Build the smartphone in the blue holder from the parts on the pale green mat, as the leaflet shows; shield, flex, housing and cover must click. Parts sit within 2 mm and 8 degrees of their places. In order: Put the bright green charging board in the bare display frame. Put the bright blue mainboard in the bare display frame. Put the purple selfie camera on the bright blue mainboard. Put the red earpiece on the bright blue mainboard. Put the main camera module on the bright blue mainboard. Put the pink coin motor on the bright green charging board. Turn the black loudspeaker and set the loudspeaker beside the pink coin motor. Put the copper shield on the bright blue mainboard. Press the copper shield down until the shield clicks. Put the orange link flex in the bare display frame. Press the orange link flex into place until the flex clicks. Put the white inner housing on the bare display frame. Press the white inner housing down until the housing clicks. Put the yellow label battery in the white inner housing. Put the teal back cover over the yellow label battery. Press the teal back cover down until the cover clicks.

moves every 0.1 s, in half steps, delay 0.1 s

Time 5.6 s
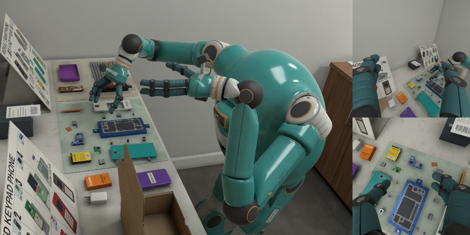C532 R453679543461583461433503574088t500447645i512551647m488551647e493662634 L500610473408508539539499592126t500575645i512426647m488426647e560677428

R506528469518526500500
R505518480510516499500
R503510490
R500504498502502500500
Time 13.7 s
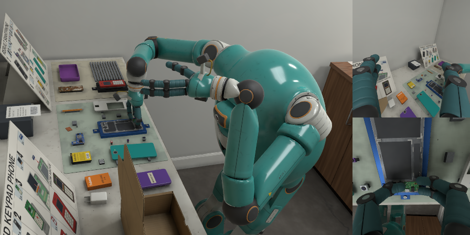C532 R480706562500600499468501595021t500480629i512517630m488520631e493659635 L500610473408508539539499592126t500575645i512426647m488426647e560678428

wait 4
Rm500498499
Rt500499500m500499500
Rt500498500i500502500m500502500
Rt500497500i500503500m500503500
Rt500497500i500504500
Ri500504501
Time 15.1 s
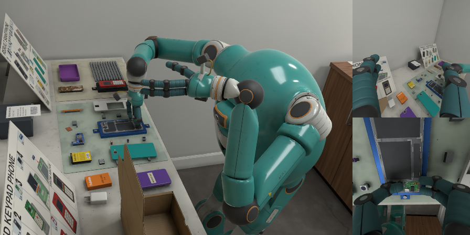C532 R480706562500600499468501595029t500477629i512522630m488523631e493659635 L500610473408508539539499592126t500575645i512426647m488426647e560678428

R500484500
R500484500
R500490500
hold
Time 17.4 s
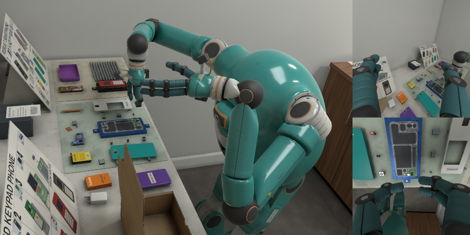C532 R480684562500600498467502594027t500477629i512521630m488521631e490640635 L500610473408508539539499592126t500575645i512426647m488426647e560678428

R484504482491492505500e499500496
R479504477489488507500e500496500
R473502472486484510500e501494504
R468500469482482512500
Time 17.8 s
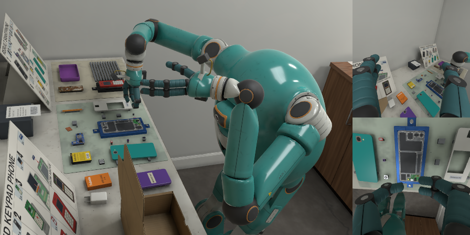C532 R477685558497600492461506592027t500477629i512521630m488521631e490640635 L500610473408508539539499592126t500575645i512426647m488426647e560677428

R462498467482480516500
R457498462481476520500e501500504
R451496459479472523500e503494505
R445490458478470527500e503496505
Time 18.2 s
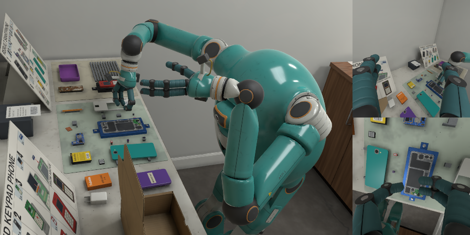C532 R468685550488597478446513583027t500477629i512521630m488521631e490640635 L500610473408508539539499592126t500575645i512426647m488426647e560678428

R441488458480468532500e502502502
R437484457481466538500e502500502
R435478459482464544500e503498505
R431472460483460548500e503498505
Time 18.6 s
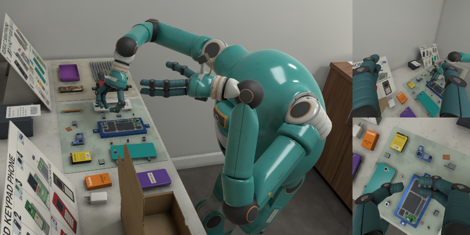C532 R455682540474588459425508565027t500477629i512521630m488521631e490640635 L500610473408508539539499592126t500575645i512426647m488426647e560677428

R430466464485460554500e504498503
R430458466488460561500e505498507
R434456469493458566500e502500502
R437450471496458572500e503500505
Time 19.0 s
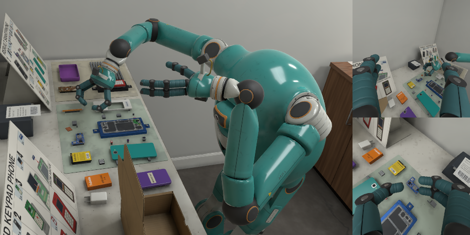C532 R439674531458568440411480540027t500477629i512521630m488521631e491640636 L500610473408508539539499592126t500575645i512426647m488426647e560678428

R445446476499460579500e503500505
R450442479501462583500e503500505
R456440480502462587500e500504500
R467432475500464587500e497504495
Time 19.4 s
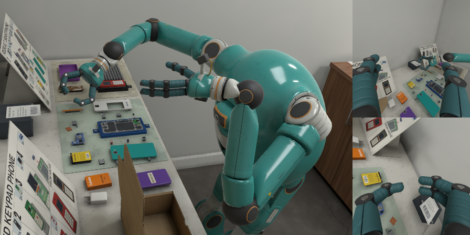C532 R427662525447540425429432514027t500477629i512521630m488521631e491640636 L500611473408508539539499592126t500575645i512426647m488426647e560678428

R480440469499468583500e490510486
R495440461495468580500
R515452452494462572500e479516473
R532468446495458566500e475514464
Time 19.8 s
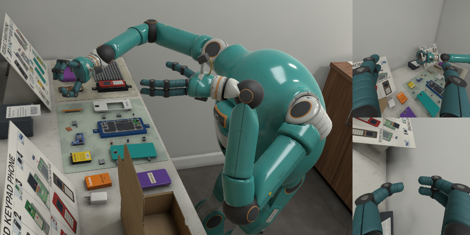C532 R422647518453506412482402503027t500477629i512521630m488521631e489641634 L500610473408508539539499592126t500575645i512426647m488426647e560677428

R550488444502454559500e475512462
R564502446508452558500e477506463
R571522453515452556500e477502461
R574528464519452557500e481498463
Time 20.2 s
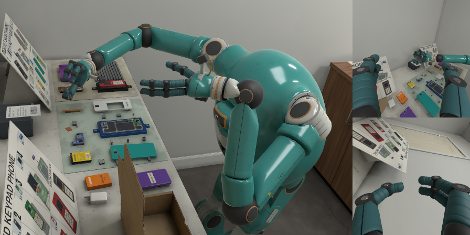C532 R433643506486493401527404503027t500477629i512521630m488521631e484643626 L500610473408508539539499592126t500575645i512426647m488426647e560678428

R572538473523452556500e482496465
R567548481525454554500e482494465
R556556491527456552500e484490468
R544558500531458553500e486488468
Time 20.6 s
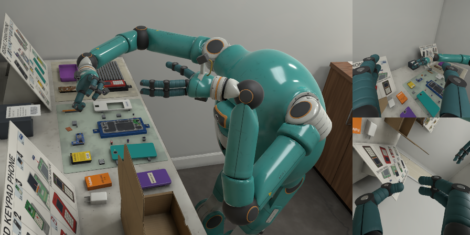C532 R450652500521510403564423506027t500477629i512521630m488521631e480643618 L500611473408508539539499592126t500575645i512426647m488426647e560678428

R531564510533462551500e488488470
R518564519536464547500e488486470
R505564525537466543500e488486468
R496560530539470542500e490486470
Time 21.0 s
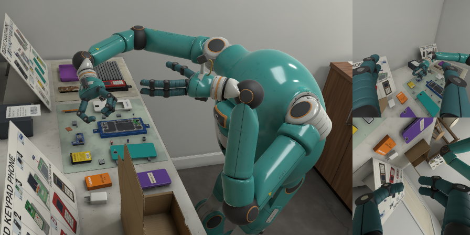C532 R457666502538544419586450513027t500477629i512521630m488521631e477640612 L500610473408508539539499592126t500575645i512426647m488426647e560678428

R485554536539474540500e492486473
R477550539540476536500e492486473
R468538540538480533500e492486473
R466530542536482531500e493486475
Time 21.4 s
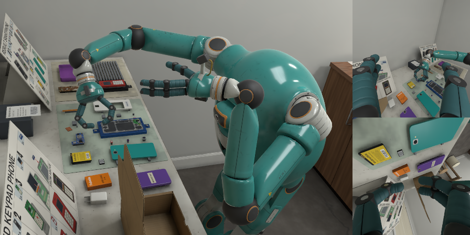C532 R454679510535575443594472521027t500477629i512521630m488521631e475638606 L500610473408508539539499592126t500575645i512426647m488426647e560678428

R462520541534486529500e495486477
R462514539533488527500e497488479
R465510538531492524500e496488481
R465504536529494522500e496488481
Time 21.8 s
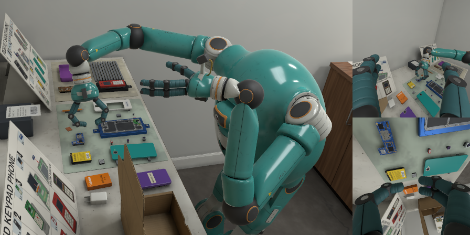C532 R446685520521593469596487526027t500477629i512521630m488521631e474635601 L500610473408508539539499592126t500575645i512426647m488426647e560678428

R467500532526494518500e496492481
R472494528522496517500e498492488
R476494525520498515500
R479494519516498512500
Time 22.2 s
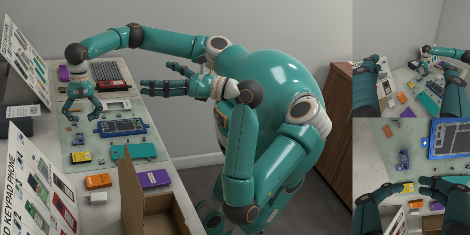C532 R438685527508599488596496528027t500477629i512521630m488521631e474633598 L500610472408508539539499592126t500575645i512426647m488426647e560678428

R484496514513498510500
R488496511509500505500
R493496507506500503500
hold
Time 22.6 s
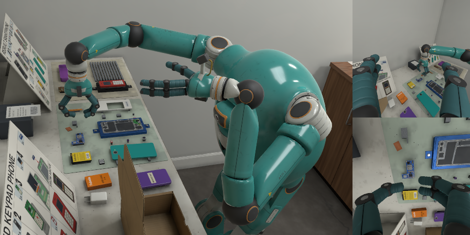C532 R435684531501600498596500529027t500477629i512521630m488521631e473631596 L500610473408508539539499592126t500575645i512426647m488426647e560678428

hold
R500510500
R500524500
R502546500
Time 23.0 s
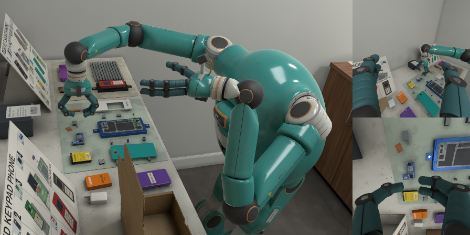C532 R434685532500600499596500529027t500477629i512521630m488521631e473631596 L500610473408508539539499592126t500575645i512426647m488426647e560678428

R502562498
R502572498
R500568500498498502500
R500552500
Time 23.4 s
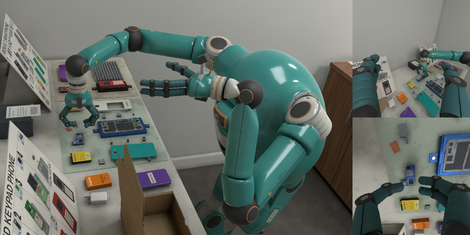C532 R434697531500600499596500529027t500477629i512521630m488521631e473637596 L500610473408508539539499592126t500575645i512426647m488426647e560678428

R500532500
R500514500
hold
R500500500
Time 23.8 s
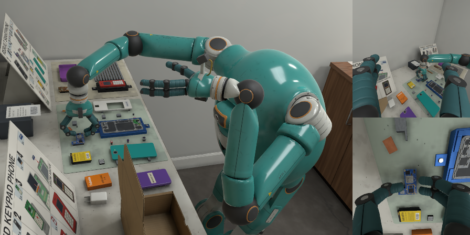C532 R434705531500600498596501530027t500477629i512521630m488521631e473641596 L500610473408508539539499592126t500575645i512426647m488426647e560677428

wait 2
R500508498
R498514498500502500500
R498514498
R498510500
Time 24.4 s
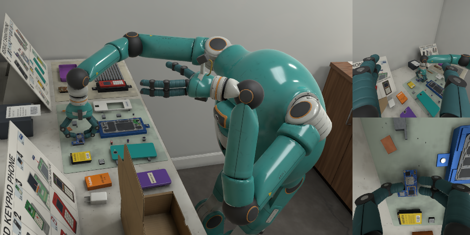C532 R434707531500600498596501529027t500477629i512521630m488521631e473642596 L500610473408508539539499592126t500575645i512426647m488426647e560678428

hold
R500502500
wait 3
Rt500504500i500495500m500495500
hold
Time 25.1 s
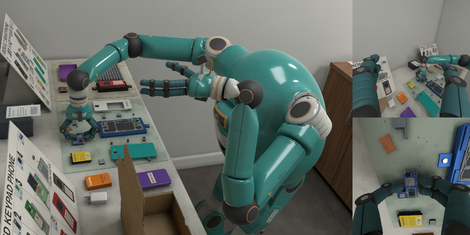C532 R434708531499600498596501529027t500477629i512521630m488521631e473642596 L500610473408508539539499592126t500575645i512426647m488426647e560678428

Rt500504500i500495500m500495500
Rt500498500i500499500m500499500
R500500500t500500499m500499499
Rt500501499
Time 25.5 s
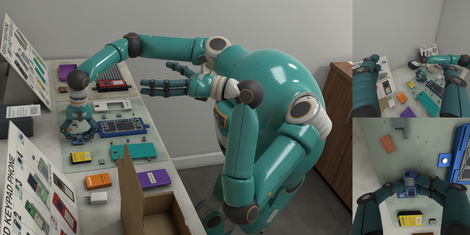C532 R434708531499600498596501529021t500479629i512517631m488518631e473642596 L500610473408508539539499592126t500575645i512426647m488426647e560678428

Rt500502499i500498499m500498499
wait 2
R500486500
R504472503500500502500
R516470512494500515500
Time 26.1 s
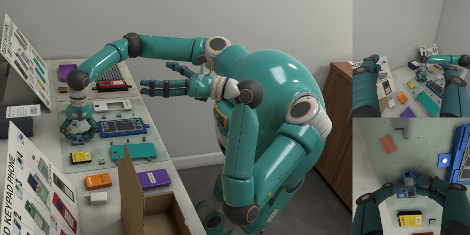C532 R434707531500600498596501529020t500480629i512517630m488517630e473642596 L500610473408508539539499592126t500575645i512426647m488426647e560678428

R533478525488500529500
R553482541485500534500
R570486552488500531500
R575492557496500512500
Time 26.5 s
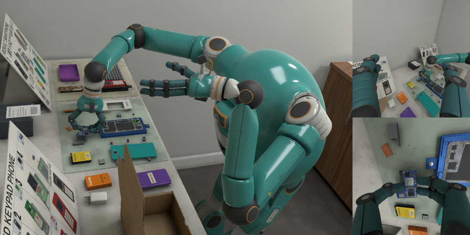C532 R440701536481598491594521528020t500480629i512517630m488517630e477637611 L500610473408508540540499592126t500575645i512426647m488426647e560678428

R573498554506500489500
R560506547512500469500
R546514536515500462500
R527516522512500471500
